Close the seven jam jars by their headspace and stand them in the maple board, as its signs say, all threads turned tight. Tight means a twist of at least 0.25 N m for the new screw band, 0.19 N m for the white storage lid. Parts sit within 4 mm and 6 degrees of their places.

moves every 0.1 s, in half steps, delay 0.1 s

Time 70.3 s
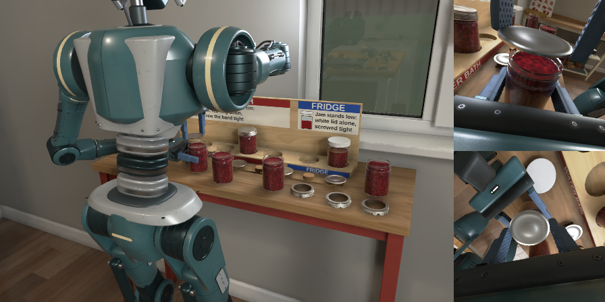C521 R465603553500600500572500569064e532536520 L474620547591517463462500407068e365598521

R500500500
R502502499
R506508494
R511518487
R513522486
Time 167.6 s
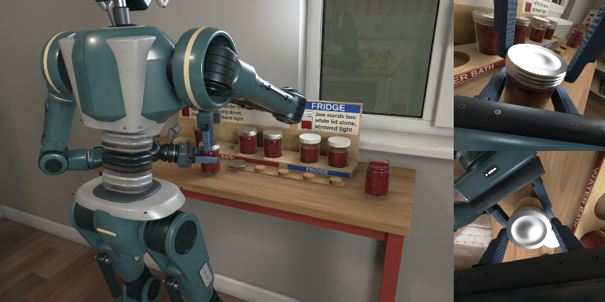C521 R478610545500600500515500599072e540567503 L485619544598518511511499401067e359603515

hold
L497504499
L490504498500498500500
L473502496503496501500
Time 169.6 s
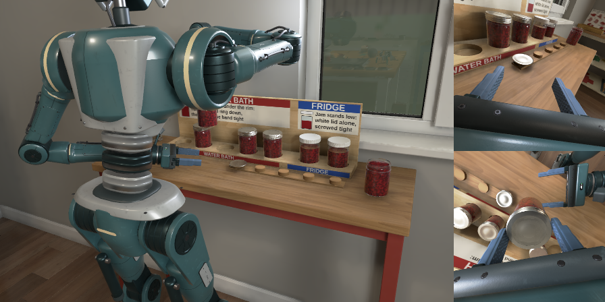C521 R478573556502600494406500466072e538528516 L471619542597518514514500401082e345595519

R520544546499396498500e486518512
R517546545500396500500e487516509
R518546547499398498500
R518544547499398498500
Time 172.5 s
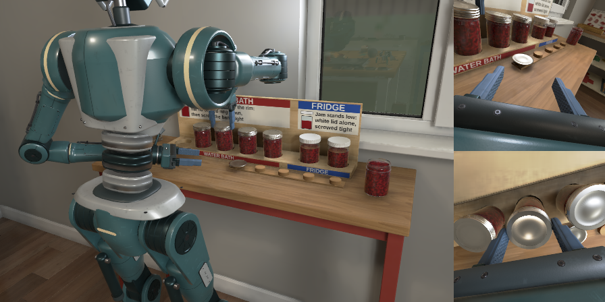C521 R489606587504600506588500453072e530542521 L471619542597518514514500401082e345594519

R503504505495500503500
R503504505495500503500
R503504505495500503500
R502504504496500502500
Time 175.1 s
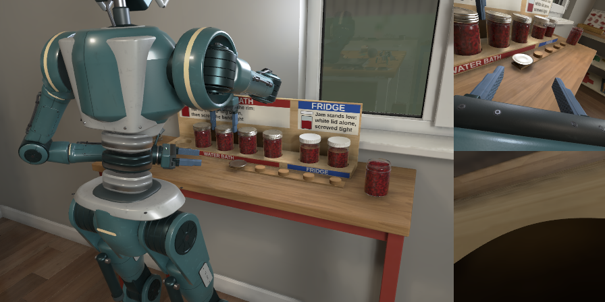C521 R490609588500600500588500453081e524557520 L471619542597518514514500401082e345595519

Re477538492
hold
hold
R500498500
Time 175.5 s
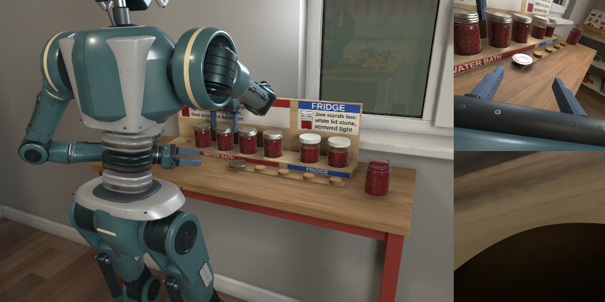C521 R491609589500600500588500453081e520564519 L471619542597518514514500401082e345595519

hold
hold
R500484500 L504502500498506505500
R502466499502502499500 L511504499498516513494
R511444492502508499500 L521504498500530521500
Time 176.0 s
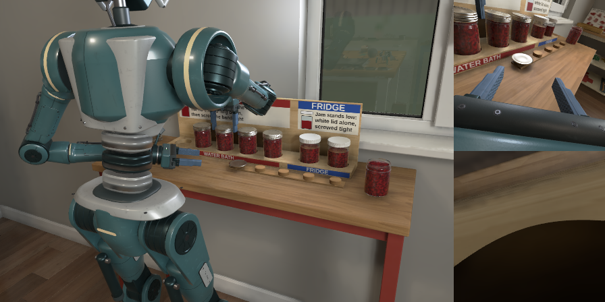C521 R490608588500600500588500453081e520563519 L472619542597519512512500401082e346595518

R523434479500516500507e537472494 L529506498500542530500
R546446458500532500500e568468475 L533510498502552538500
R568466437499546498500e593470453 L532510501508556541500
R581484423500552500500e605466433 L532510501514558543500
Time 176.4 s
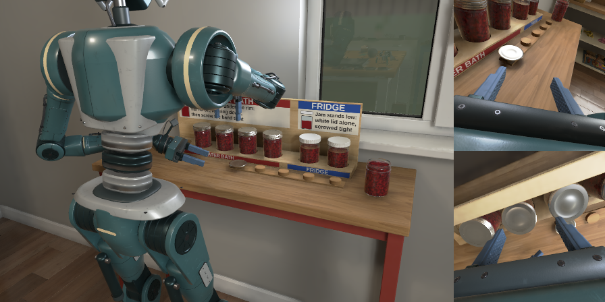C521 R496596584501600501581500442088e529558517 L477621541591539484482500402076e354596532

R585496417498554501500e600470420 L529510503517558541500
R587500413498556501500e586478414 L529506507521558539500
R588502415498556501500e577480405 L530506509526560536500
R588500415498556501500 L532506513532558535500
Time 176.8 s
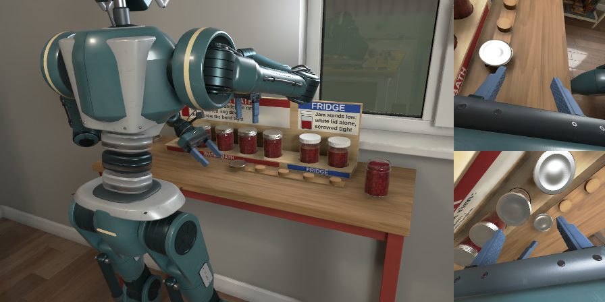C521 R514594566501600501552500414088e550552500 L484623542561566457442500419076e376593554

R588500415497554499500 L533506516537552535500
R587500416499554498500 L541506521540534533500
R585500417501554502500 L544506524546514532500
R581500418500554513500 L545506526547504529500
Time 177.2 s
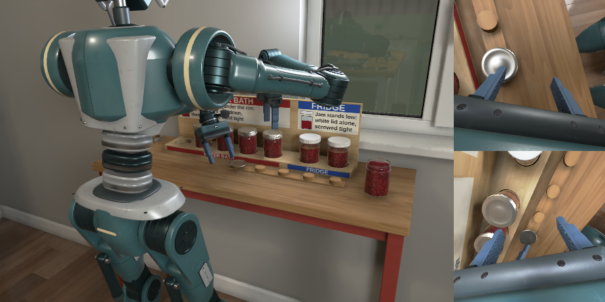C521 R534594548500600500512500401088e562550478 L492624545524589462416500446076e403583565

R578498420501552524500 L543502525544500527500
R572498426507550535500 L534502521534498521500
R565498431513546541500 L523502513524500515500
R564496437516546543500 L514502509516500509500
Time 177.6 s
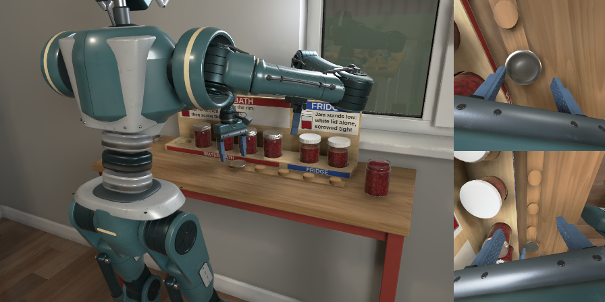C521 R551594531484598505473501404088e567546452 L501625551505600492415500447076e423575564

R565494439520546542500 L509500504509500504500
R567492439524546537500
R568490441528546535500 L500500500500500500500
R569490443531546533500
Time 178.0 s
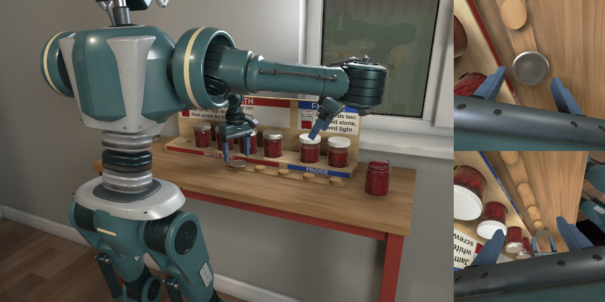C521 R567593515459585534437500422088e562534425 L503625552500600500415500447076e427573562

R571490446535544531500
R573490446537544528500
R574494447538546525500
R570512452541546521500
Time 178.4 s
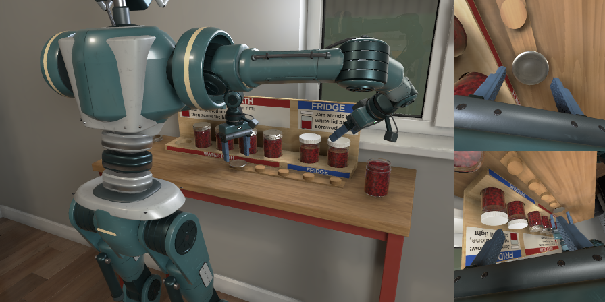C521 R581591504458565563417500444088e558526417 L503625552500600500415500447076e427573562

R565532456543546518500
R564544462543544513500
R558548465540540508500
R546540471532534506500
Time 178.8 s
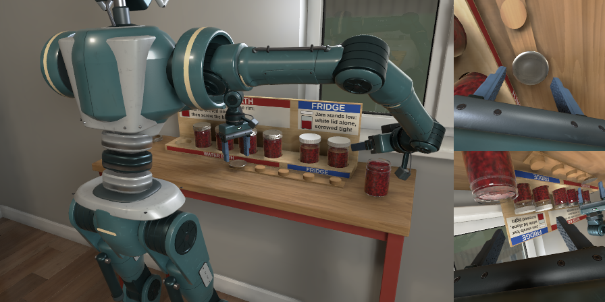C521 R596598494477537590403500476088e558528416 L503625552500600500415500447076e427573562

R533528480524524503500
R521516489514516501500
R512510493509510500500
hold
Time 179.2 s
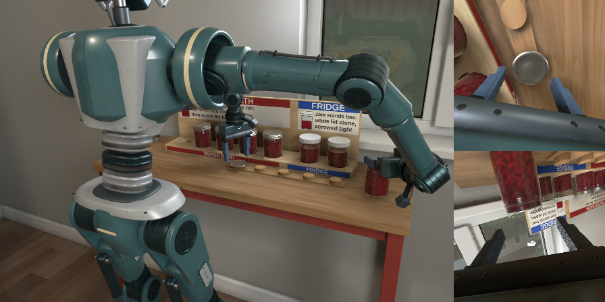C521 R604605489495519598400500495088e560536421 L503625552500600500415500447076e427573562

hold
hold
hold
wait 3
R498514510 L502508495
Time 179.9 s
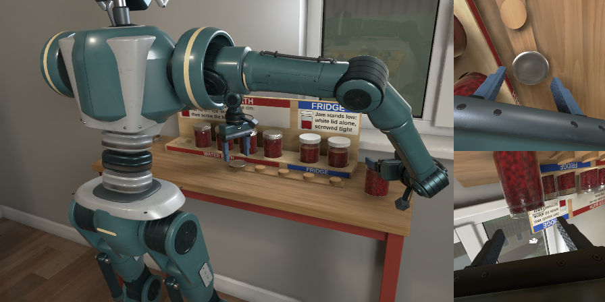C521 R604605488497517598400500496088e560537421 L503625552500600500415500447076e427573562

R498530522 L504518491
R497546533 L505522493501500502500
R497554538 L503518496
R499554537 L501514497
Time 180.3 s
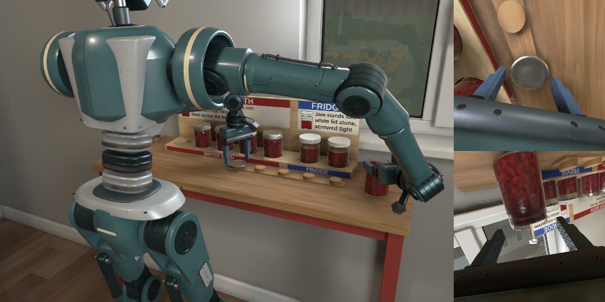C521 R604611493496517598400500496088e561542424 L503628551500600500415500447076e428574561

R499548532 L500508500
R499534523
R500520513500500500469 L500500500500500500486
hold
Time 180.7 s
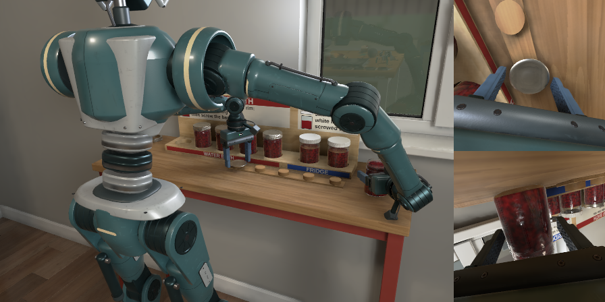C521 R603621500496517598400500496088e562551431 L504630550500600500415500447076e429574560

hold
R500500500
hold
hold
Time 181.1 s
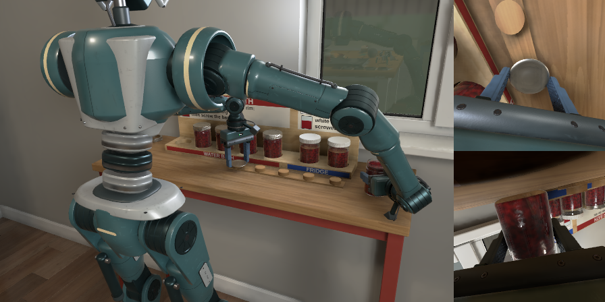C521 R603622500496517598400500496068e562552432 L504630550500600500415500447065e429574560

R500498500 L500498500500500500497
R495486503 L496484500
R485474506 L489464501500498500500
R463462515500498500500 L472434499500494500500
R438464524500496500500 L455410497499492498500e467480536
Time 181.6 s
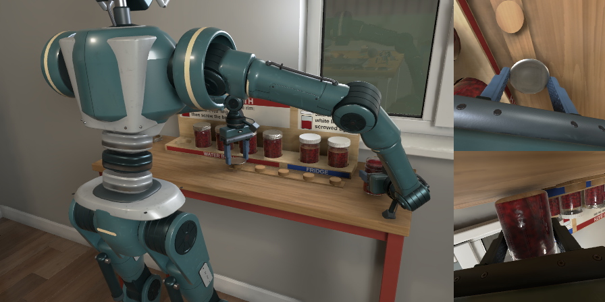C521 R602620501496518598400500496068e562549430 L503627550500600500416500446064e428574562

R422476532502494499500 L442398497500490500500e461474541
R414490534502492499500 L436392498500488500500e464452551
R412498535501492502500 L435390496500488500500e462420561
R411498533501494502500 L434390494500490500500e461390564
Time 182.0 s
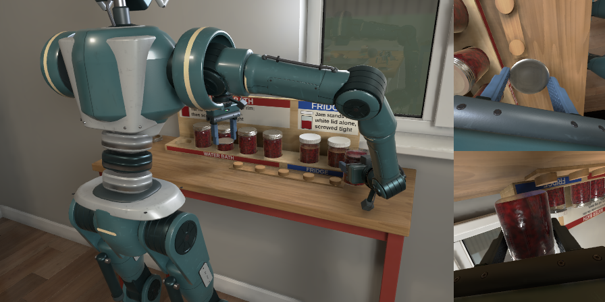C521 R584615508492517598400500491068e561541424 L490602550501600500420501439064e417562574

R410498534500494500500 L435392493498490501500e459378556
R415500532500494500500 L440400493499488503500e459380542
R440498523500494500500 L460434496499492503500e469418523
R468498512 L481470499e482460509
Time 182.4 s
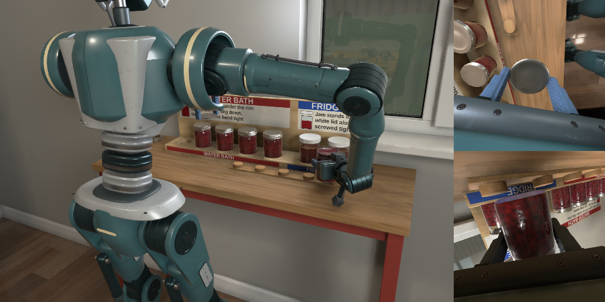C521 R567615514488518598401500488068e561540423 L478583549501600501425501434064e411543582

R481498508 L492488498e491480505
R480500506 L495490498498498501500e493484504
R480498506502498499500 L493488499e496480502
R480498509e497508495 L493488499e494482501
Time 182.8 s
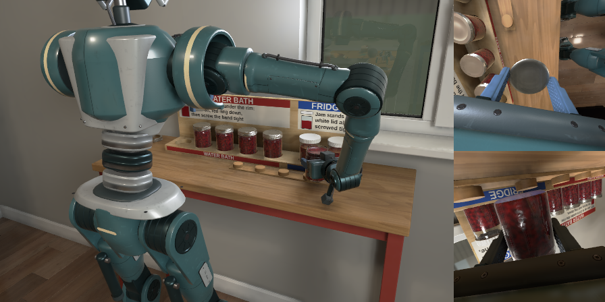C521 R561615517486518597401500486068e561540424 L475578549500600500426500433064e408536584

R481498510500498500500e495508491 L493490499e494486501
R480498509500498500500e493514490 L494490501500498500500e495484503
R480496509500498500500e491514487 L493488499e494482501
R473498512500496500500e488518481 L495490498e495484503
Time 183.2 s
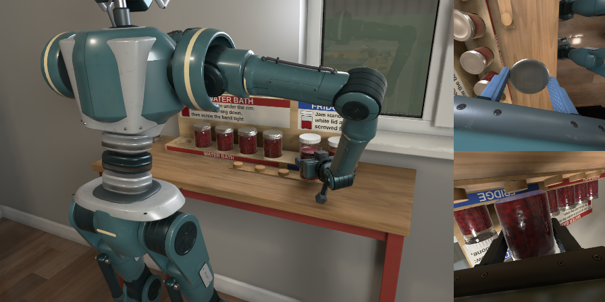C521 R557615518485517597401500485068e560542423 L473576549500600500427500432064e407532584

R465496516e486526482 L496492500e496488500
R464496517502498499500e483528482 L496494500e495490498
R463494515502498499500e483528482 L495494498500498500500e496490502
R461494516502496499500e483530484 L496494500e496490500
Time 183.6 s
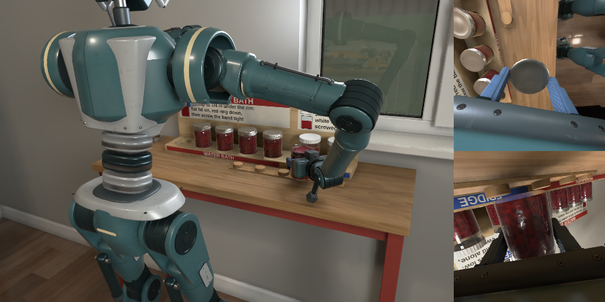C521 R550616521484518597401500483068e557548419 L472574549500600500427500432064e406530584

R441498522e475544482
R421498530500496500500e466556479
R411498533500494500500e460566485 L499500498
R411498533500492500500e456570489
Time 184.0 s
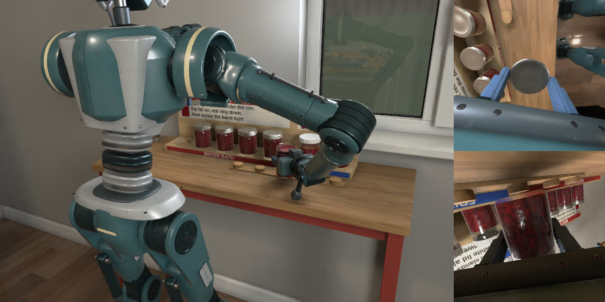C521 R538616526481518597402500481068e552557414 L472573549500600500428500431064e405528584

R410498532501492502500e452572494
R410498532501494502500e453570500
R411498533500494500500e455566508
R411498533500494500500e457560516
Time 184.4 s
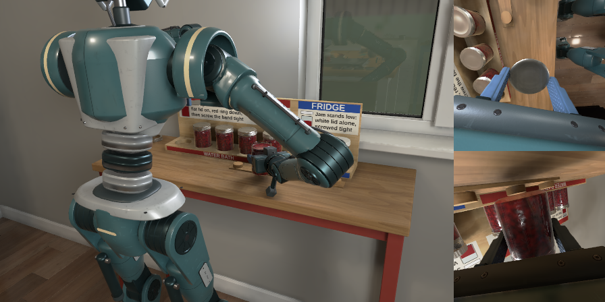C521 R518615533476518596403500476068e541573413 L472573549500600500427500431064e405528584

R410500532500494500500e460556523
R409500533500492500500e464552530
R410500532500492500500
R411498533501494502500
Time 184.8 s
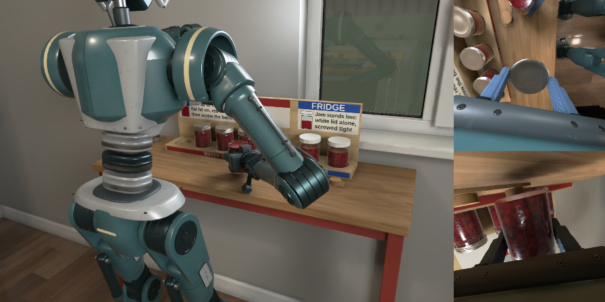C521 R496615542472518594404501471068e531588420 L472573549500600500427500431064e405528584

R409500533501494502500
R412502531500492500500
R432510525
R452518516500496500500
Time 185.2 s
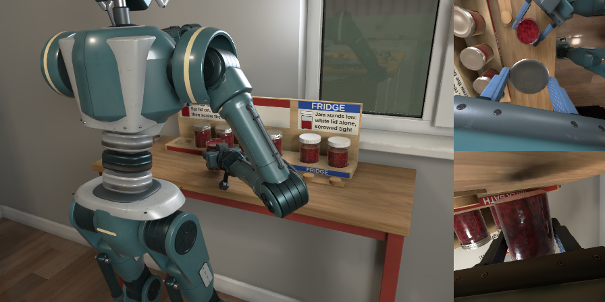C521 R480616548468517593405500467068e525595427 L472573549500600500427500431064e405528584

R472520508
R488516502
hold
hold
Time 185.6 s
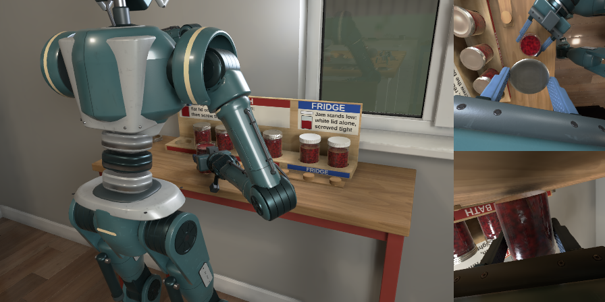C521 R472620551466518593406500466068e519599430 L472573549500600500427500431064e405528584

R500498500
hold
L500502500
L500512500500502500500
L500530500500506500500
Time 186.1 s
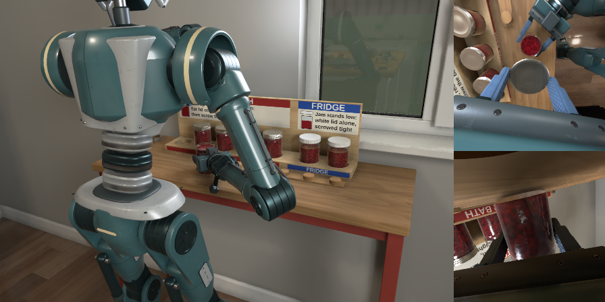C521 R472620551466518592406500466068e520599430 L472573549500600500427500431064e405528584

L501556502500510500500
L501580502500514500500
L501592502500514500500
L501590502500514500500
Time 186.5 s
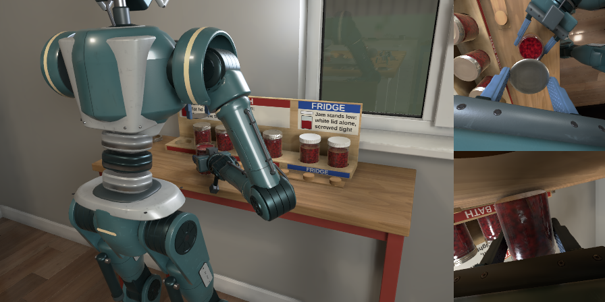C521 R472620551466518592406500466068e520599430 L472587549499600500422499438064e405535585

L501572502502512499500
L501550502502508499500
L502530499500506500500
L502518499e500502500
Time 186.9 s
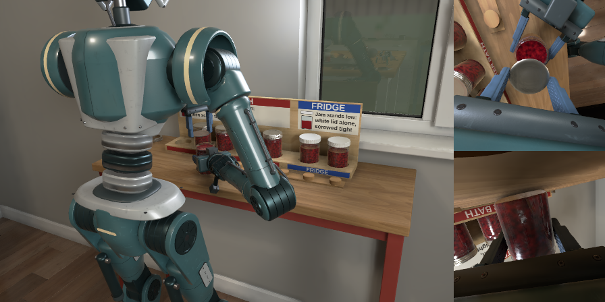C521 R472620551466518592406500466068e520599430 L472601549500600500417500444064e404543584

hold
hold
hold
hold
L508510489
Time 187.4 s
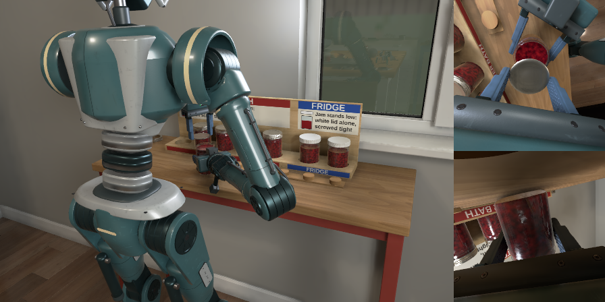C521 R472620551466518592406500466068e520599430 L472603549500600500417500445064e405544584

L516520478
L517526477
L513526482
L506520490
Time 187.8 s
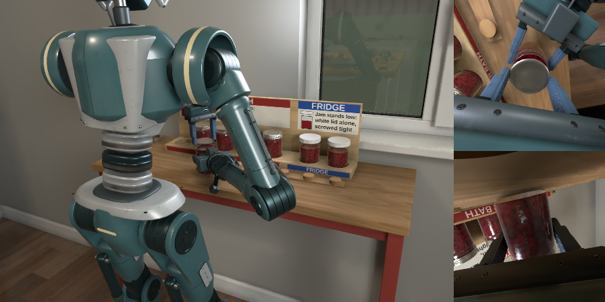C521 R472620551466518592406500466068e520599430 L475608545499600500417500445064e409547582

L501510497499500498500
L500506500
L500504500500500500510
hold
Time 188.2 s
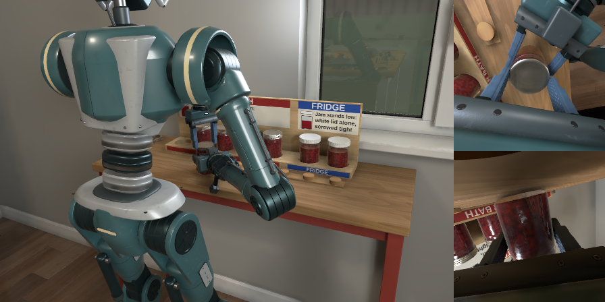C521 R472620551466518592406500466068e520599430 L476610545500600500417500445064e409548582

hold
hold
L498496501
L497484504500498500500
L492472511500496500500
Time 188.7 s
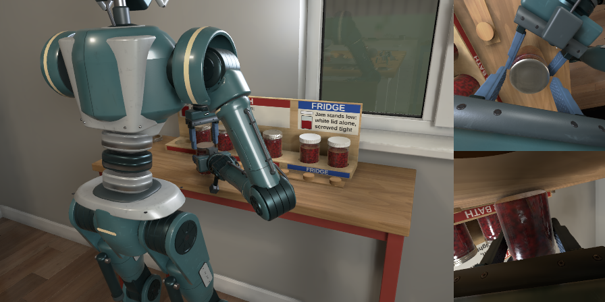C521 R472620551466518592406500466068e520599430 L475609545500600500417500445074e409547582

L478464532500490500500
L461464555500482500510
L448478577500476500500
L438492592500472500500e406486511
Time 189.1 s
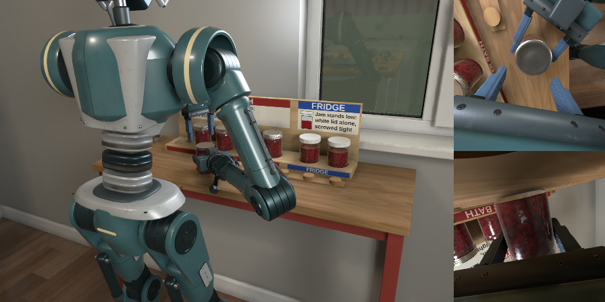C521 R472620551466518592406500466068e520599430 L471603552500600500421500438076e402544584

L434498598500472500500e404482506
L433500599500472500500
L433500599500472500500
L433500601500470500500
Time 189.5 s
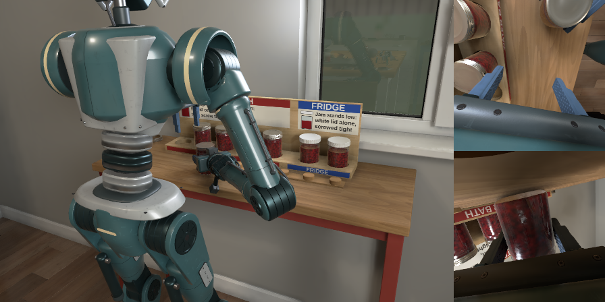C521 R472620551466518592406500466068e520599430 L455602575500600499438500421084e378541585

L435500600503470501500
L434500598503472501500
L434500598500472500500e455490488
L433500599500472500500e462490488
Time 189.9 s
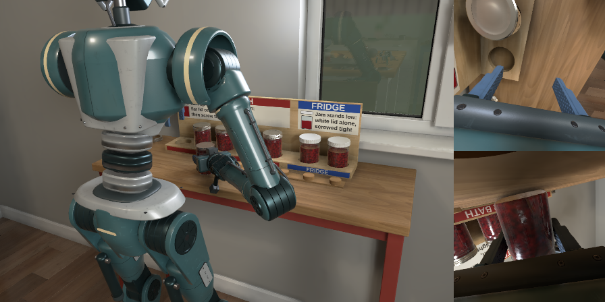C521 R472620551466518592406500466068e520599430 L443602595500600500454500411084e368540583

L433498599500472500500e473492492
L434500598500472500500e484496495
L434500598500472500500e492498498
L436506597503470501500e503502501
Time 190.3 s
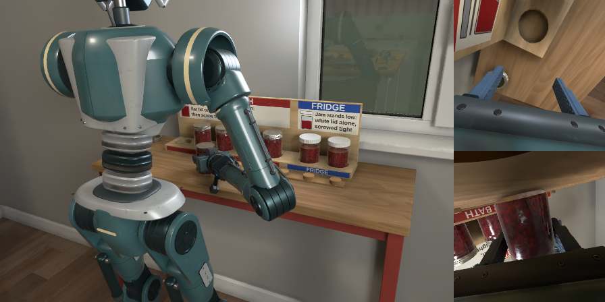C521 R472620551466518592406500466068e520599430 L428602616500600499475499403084e362539581

L439526594503470501500e514508504
L446548583500472500500
L460570562500478500500
L475580538503486501500
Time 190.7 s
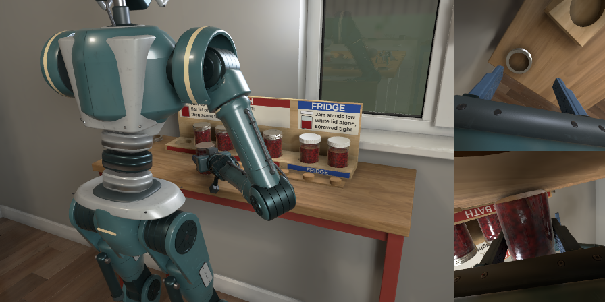C521 R472620551466518592406500466068e519599430 L415607637500600499497499400084e364541581

L489574517503492501500
L498556505
L503536501
L502522499
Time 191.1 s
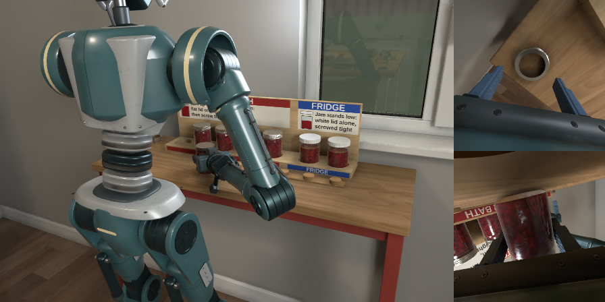C521 R472620551466518592406500466068e519599430 L411623642500600500504500400084e370548582

L502510499
hold
hold
hold
L503516496
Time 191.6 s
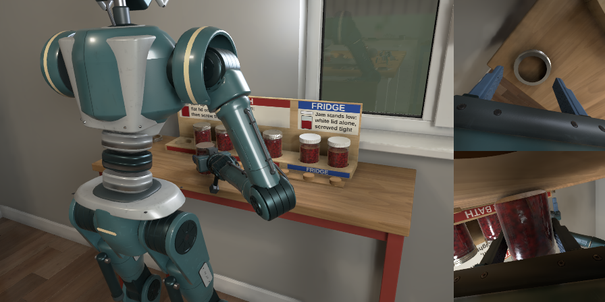C521 R472620551466518592406500466068e519599430 L412625642500600500504500400084e370549582

L505532493
L505540493
L502536495
L501524497
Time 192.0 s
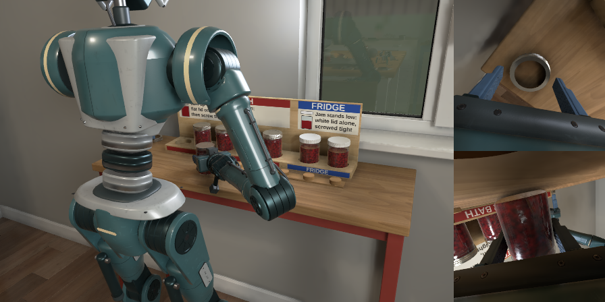C521 R472620551466518592406500466068e519599430 L412631641500600500504500400084e372552581

L500512500500500500477
L500506500
L500502500
hold
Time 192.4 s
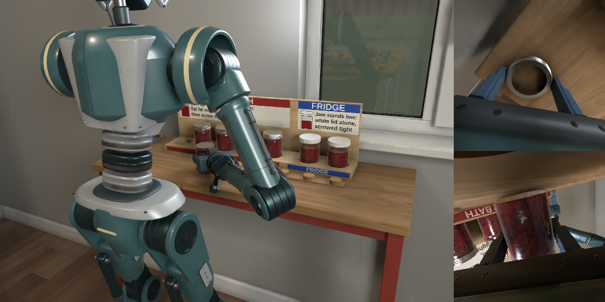C521 R472620551466518592406500466068e519599430 L412634641500600500504500400072e373554581

L500496500
L500484500
L500464500e487476505
L499430498
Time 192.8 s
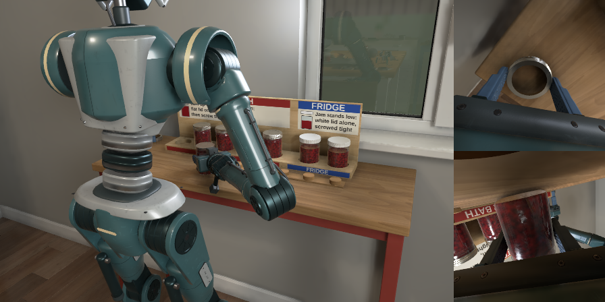C521 R472620551466518592406500466068e520599430 L413632641500600500504500400071e372551581

L501402497
L509392486500504500500
L520398469498510501500
L533406446498516501500
